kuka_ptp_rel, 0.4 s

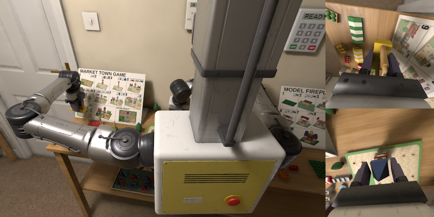R joints 102 10 -91 121 83 -96 121, 381 35 150, 34 -7 -94, -18 -98 0, 51. L joints 110 77 -108 86 -86 91 -97, 475 581 125, 0 0 -100, 96 -26 0, 33. Torso joints 422. Base. Camera -351 141 676, 83 -3 -56, -2 -100 1

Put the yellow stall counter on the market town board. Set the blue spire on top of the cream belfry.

R: PTP_REL {A1 3.66, A2 1.44, A3 4.92, A4 -0.89, A5 5.91, A6 -2.47, A7 -1.88}
L: PTP_REL {A1 5.59, A2 0.59, A3 5.67, A4 14.77, A5 3.58, A6 9.40, A7 16.04}
L: GRIP(23.5)
